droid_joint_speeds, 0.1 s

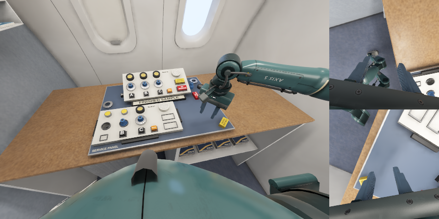R joints 90 59 -90 118 -90 90 -75, 397 -236 107, 0 0 -100, 71 70 1, 40. L joints 89 110 -69 130 -77 105 88, 239 438 196, 0 0 -100, 92 -40 0, 60. Torso joints 360. Base. Head -7 47. Camera 108 -10 468, 68 -9 -73, -13 -99 0

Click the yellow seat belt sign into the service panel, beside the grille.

[-0.14, 0.65, 0.03, -0.07, -0.06, -0.14, -0.69, 0.64, 0.00, 0.00, 0.00, 0.00, 0.00, 0.00, 0.00, 0.46, 0.000, 0.000, 0.000, 0.00, 0.00, 0.00]
